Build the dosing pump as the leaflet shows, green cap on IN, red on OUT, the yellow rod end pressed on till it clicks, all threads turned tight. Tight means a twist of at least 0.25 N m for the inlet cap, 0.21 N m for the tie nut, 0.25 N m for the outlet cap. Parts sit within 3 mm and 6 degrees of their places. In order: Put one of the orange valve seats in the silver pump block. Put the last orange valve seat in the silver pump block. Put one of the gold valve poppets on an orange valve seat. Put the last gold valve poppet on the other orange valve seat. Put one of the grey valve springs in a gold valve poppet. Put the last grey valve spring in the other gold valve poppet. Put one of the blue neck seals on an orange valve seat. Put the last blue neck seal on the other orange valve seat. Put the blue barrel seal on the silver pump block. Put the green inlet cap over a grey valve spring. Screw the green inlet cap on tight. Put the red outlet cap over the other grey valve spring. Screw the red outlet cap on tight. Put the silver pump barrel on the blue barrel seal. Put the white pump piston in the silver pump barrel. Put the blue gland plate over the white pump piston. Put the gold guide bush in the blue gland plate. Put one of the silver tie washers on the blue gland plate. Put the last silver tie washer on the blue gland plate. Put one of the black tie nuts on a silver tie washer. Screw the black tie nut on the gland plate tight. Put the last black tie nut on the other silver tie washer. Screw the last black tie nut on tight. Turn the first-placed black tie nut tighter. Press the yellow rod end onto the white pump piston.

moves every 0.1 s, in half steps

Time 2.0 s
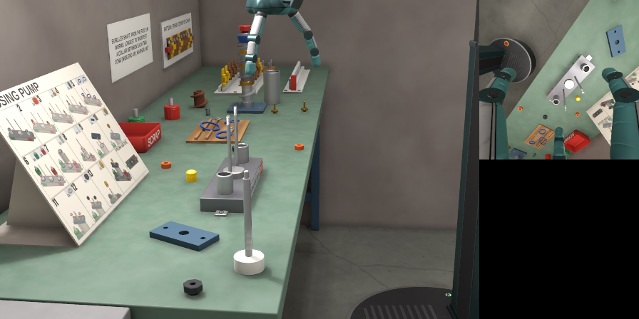C517 R516548571500600500400500504148t500416653i573542653m427542653e549470610

hold
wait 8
R502502498
R508516490502506500500t500506500i495497500m505497500
R518532478504512502500t500512500i490494500m510494500
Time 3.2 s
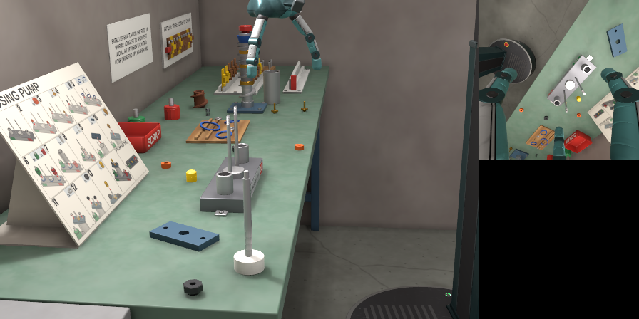C517 R518551570500600501400500507144t500419653i570540653m430540653e549473610

R532550464504520504500t500511500i490494500m510494500
R546560452504528504500t500509500i491495500m509495500
R546550460504524502500t500506500i491495500m509495500
R524524480t500505500i491495500m509495500
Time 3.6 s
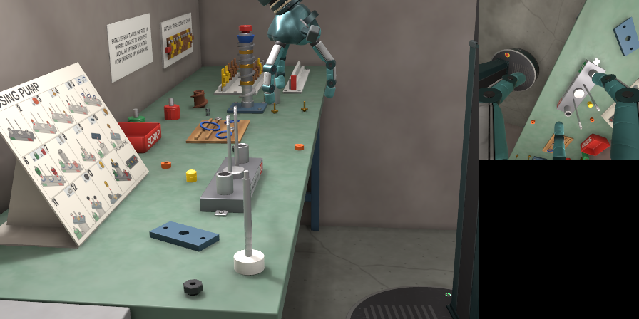C517 R526561562498600505403497523117t500432653i557533653m443533653e555478605

Rt500505500i491495500m509495500
Rt500507500i491495500m509495500
Rt500508500i491495500m509495500
Rt500508500i490494500m510494500
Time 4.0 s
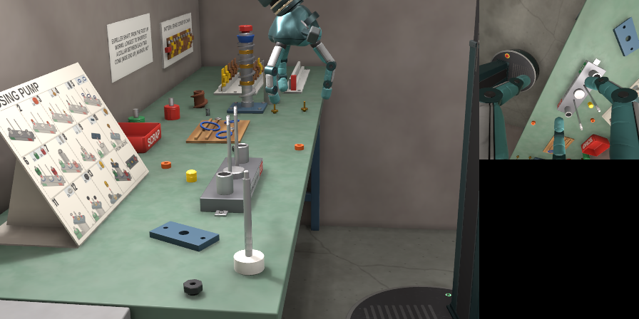C517 R526561562498600504403497523095t500440653i547527653m453527653e555478605

Rt500508499i490494499m510494499
Rt500508500i490494495m510494495
Rt500508500i490494490m510494490
R500500502500502500500t500509500i489494485m511494485
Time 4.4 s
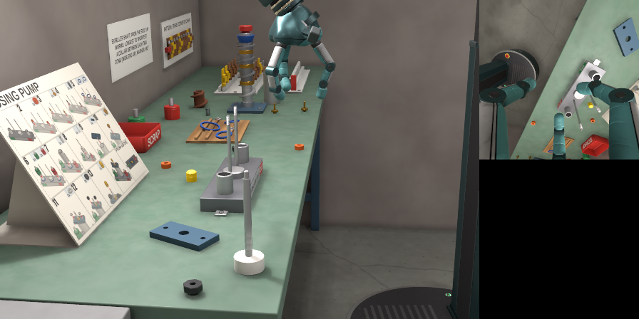C517 R526561562498600504403497523068t500450653i533519646m467519646e555478605

Rt500512494i490494489m510494489
R500498500500500500500t500512489i492495493m508495493
Rt500511487i497498498m503498498
Rt500511489i497498499m503498499
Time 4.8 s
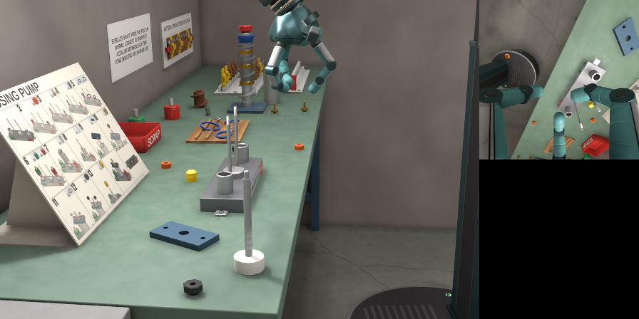C517 R526561562498600504403497523044t500465641i525514637m475514637e555477604

Rt500509494
Rt500506500i497498499m503498499
R502502500t500494504i499500500m501500500
R514506494502504498500t500498499
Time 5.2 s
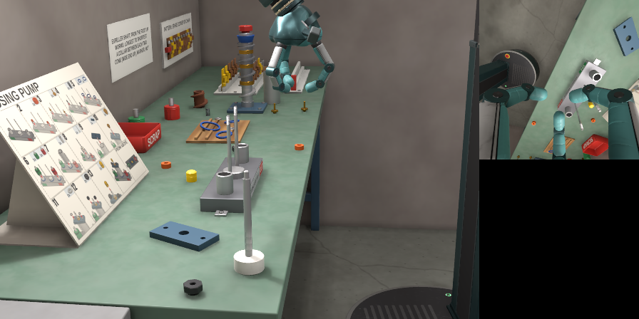C517 R526561561498600504403497524039t500469640i522513636m478513636e555477604

R528512486504510496500t500501497
R536518482504514494500t500504497
R524514488504510496500
R508506496t500503500
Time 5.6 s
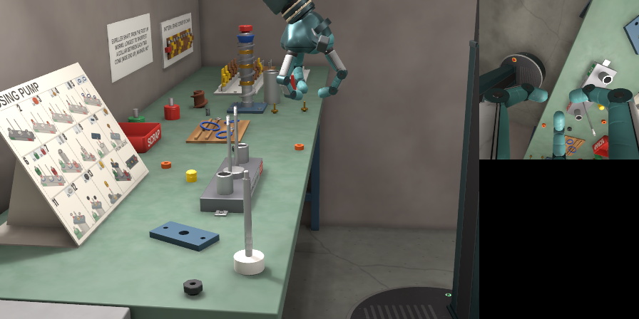C517 R532564558502600508405499531037t500472636i523513636m477513636e557481603

hold
hold
hold
R512512502500504496500
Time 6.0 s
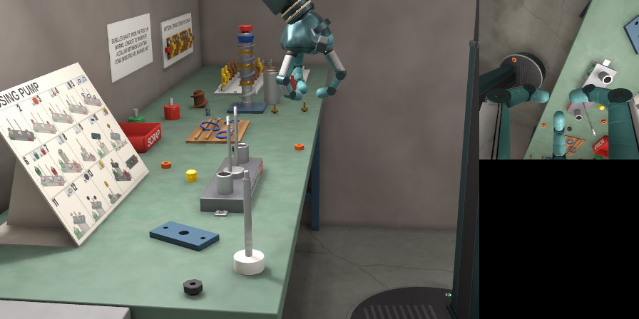C517 R532564559502600507405500531035t500474636i523513636m477513636e558481603

R526528504504508494500
R528532506504510494500
R514518502
hold
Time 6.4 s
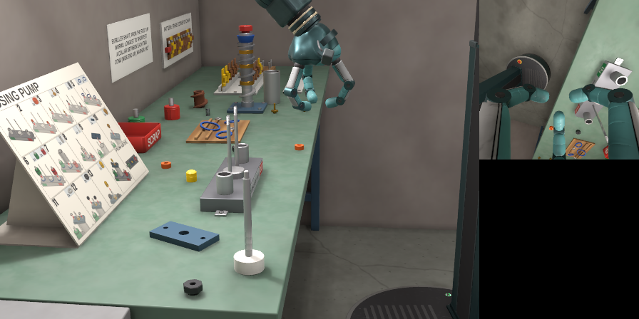C517 R537570560506599509407502536035t500474636i523513636m477513636e558483603

hold
hold
hold
R514514502504504496500
R526530502506508492500e520564514
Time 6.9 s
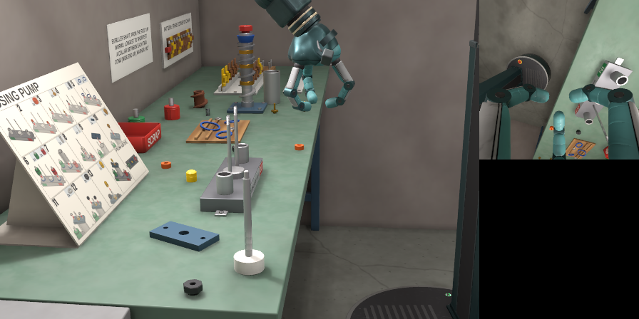C517 R538570560507599510407503537035t500474636i523513636m477513636e559485603

R526532506504510494500e530600522
R520522510502510498500e536606534
R520518516502508500500
R520518514502508500500
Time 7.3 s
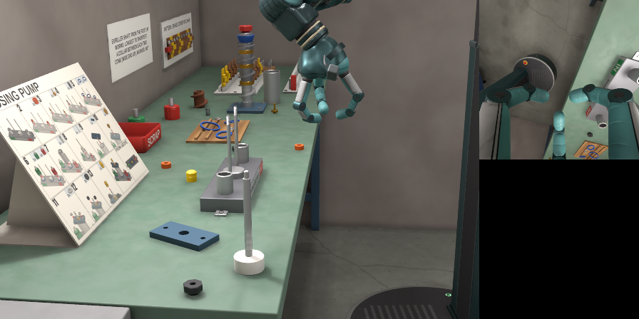C517 R543576562511599512410504544035t500474636i523513636m477513636e566505609

R518518512502510500500
R518518512502510500500
R520520512502508500500
R530524520500510502500
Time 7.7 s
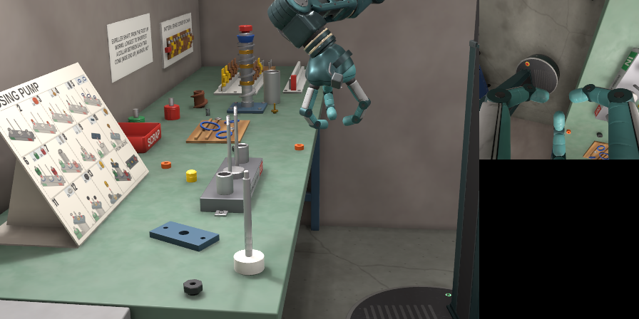C517 R547580565512599513413504550035t500474636i523513636m477513636e570514613

R542528532496514506500
R550532540496516510500
R560532546494518510500
R576532554490518512500
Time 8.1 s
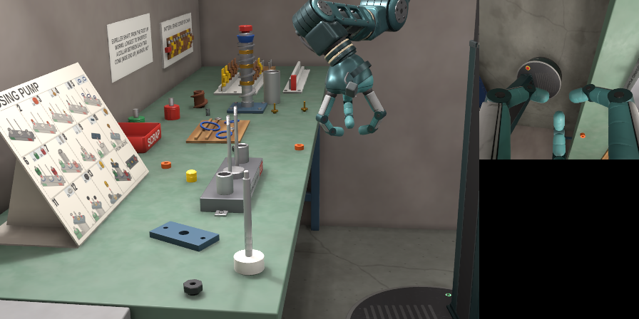C517 R557587573507599509420500560035t500474636i523513636m477513636e584532626

R584528560490516510500
R586522560490514508500
R572516548492510506500
R550512536496508504500
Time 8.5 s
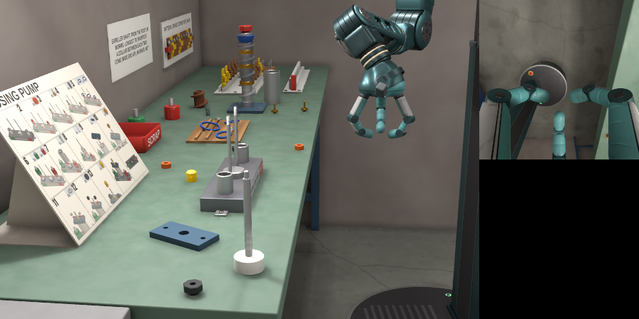C517 R575592585501600501426500568035t500474636i523513636m477513636e603544646

R528506520
hold
R500502500500500500500
hold
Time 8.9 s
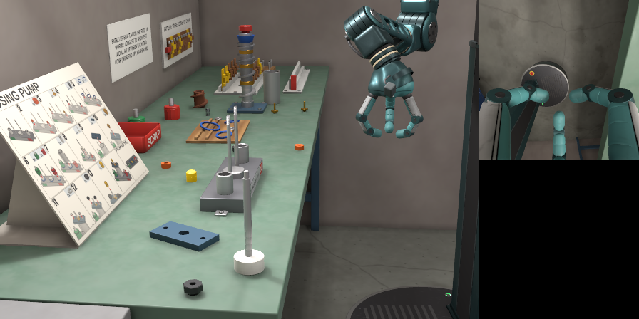C517 R579593587500600500428500569035t500474636i523513636m477513636e607545650

hold
R500498500 B503500498
B511500491
B522500482
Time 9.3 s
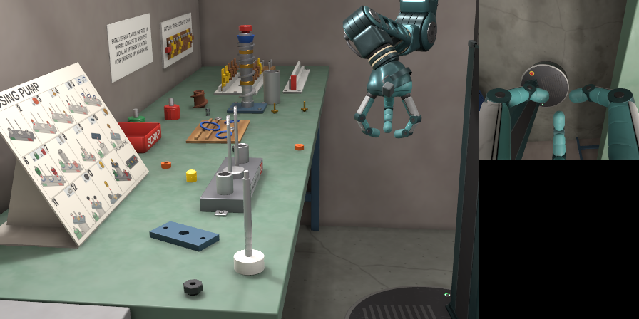C517 R577593588500600500428499570035t500474636i523513636m477513636e605545650

B533499474
B543499466
R492502502 B552498461
B559498455
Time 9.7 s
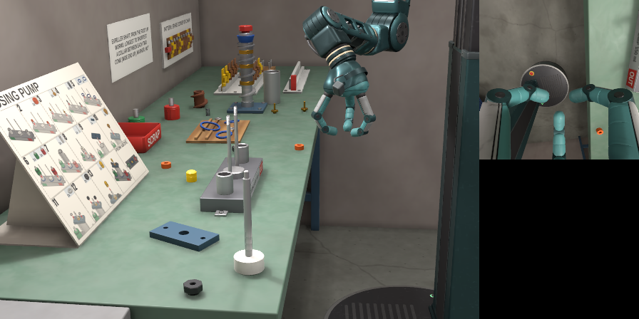C517 R552593595500600501435499576035t500474636i523513636m477513636e587545655

B563497452
R498500502 B566497449
B567497449
B566497450
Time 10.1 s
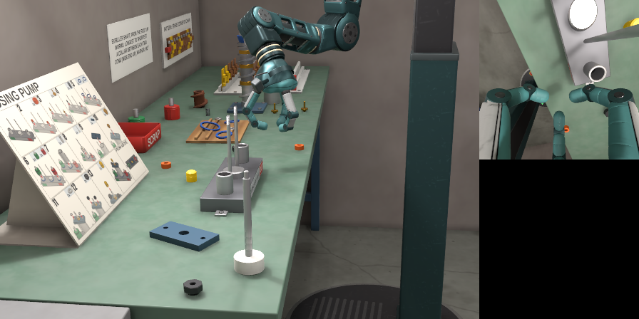C517 R515593612500600500448500585035t500474636i523513636m477513636e558545665

B563497452
B558497456
B552498461
B543498468
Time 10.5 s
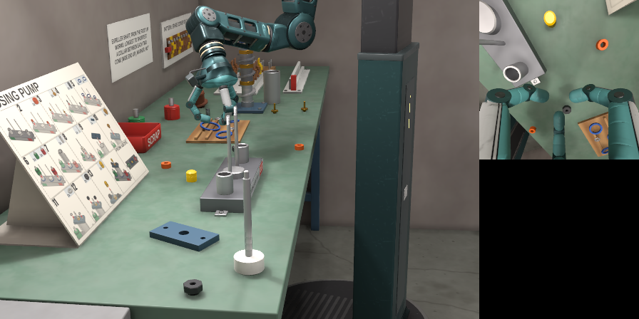C517 R483593632500600500460500592035t500474636i523513636m477513636e534545679

B534499474
B524499483
B513499491
hold
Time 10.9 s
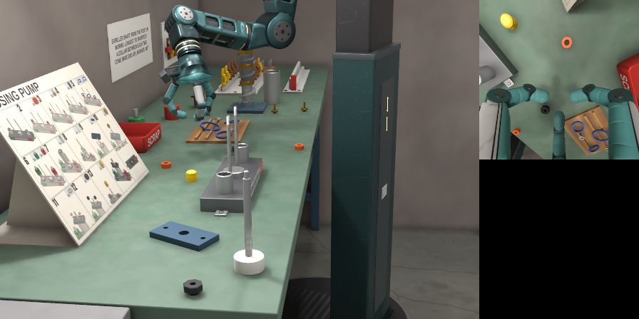C517 R470593642501600500465500594035t500474636i523513636m477513636e524545686

hold
R505498497
hold
hold
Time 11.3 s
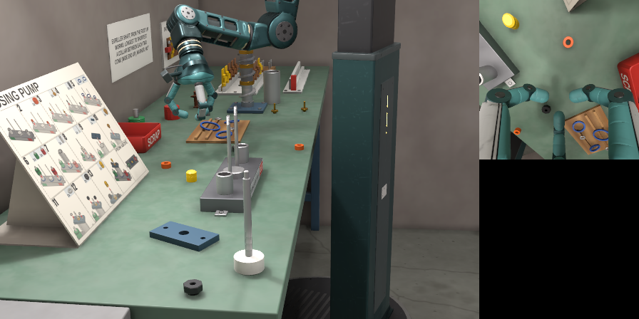C517 R472593642500600501465499594035t500474636i523513636m477513636e524545686

hold
hold
hold
hold
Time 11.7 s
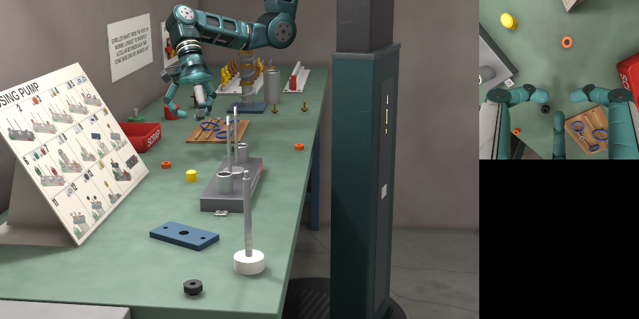C517 R471593642500600500465500594035t500474636i523513636m477513636e524545686

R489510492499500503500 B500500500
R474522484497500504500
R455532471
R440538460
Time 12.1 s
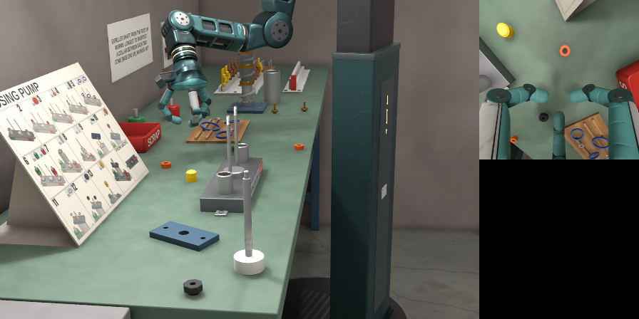C517 R466597638499600499466500594035t500474636i523513636m477513636e520544683

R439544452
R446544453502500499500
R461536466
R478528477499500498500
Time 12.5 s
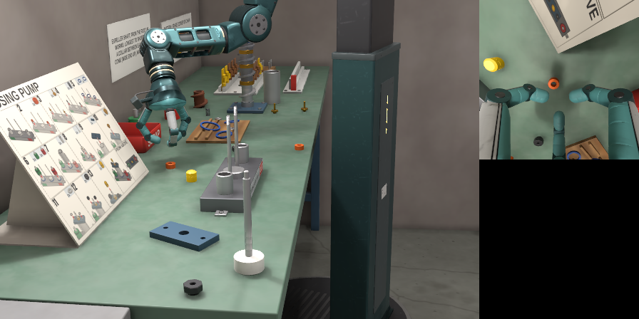C517 R454606629500600501466499594035t500474636i523513636m477513636e507539676

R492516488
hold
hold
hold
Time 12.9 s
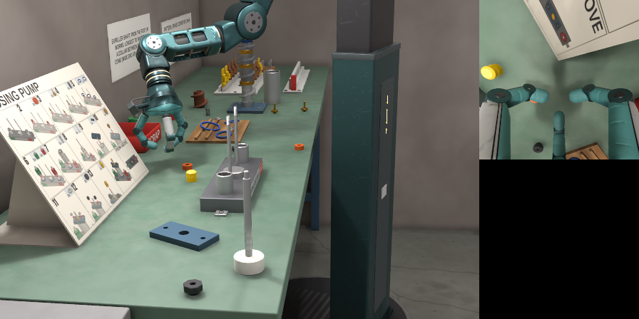C517 R453608628500600500465500594035t500474636i523513636m477513636e504537674

R511500499498500505500
R524498495495500509500
R544498485
R555498480500500500500
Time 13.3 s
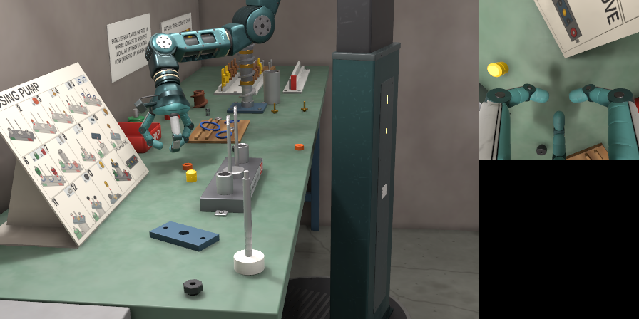C517 R458608626496600498465501594035t500474636i523513636m477513636e511540676

R549502483502500495500
R537504489504500494500
R517502494504500494500
hold
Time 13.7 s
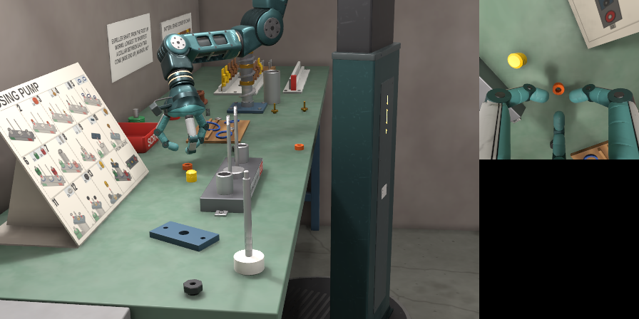C517 R466608623500600500465500594035t500474636i523513636m477513636e515541676

R500500500
hold
hold
R500510500
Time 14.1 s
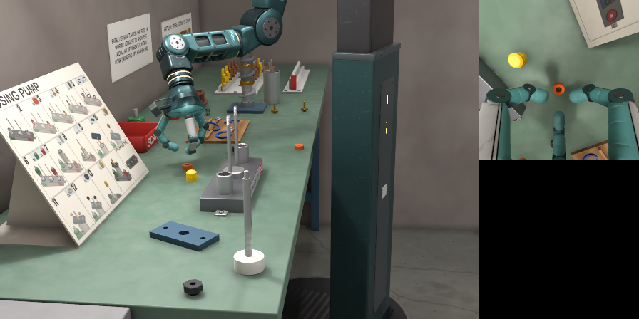C517 R467608623500600500465500594035t500474636i523513636m477513636e515541676

R500524500
R500534500
R500536500
R503530501
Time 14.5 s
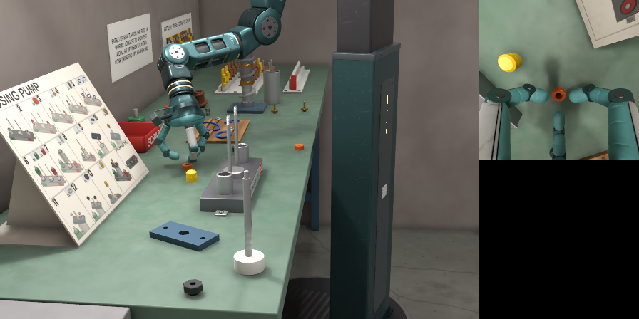C517 R467615623500600501465500594035t500474636i523513636m477513636e513541675

R503520501
R500510500
hold
hold
Rt500502500i498499500m502499500
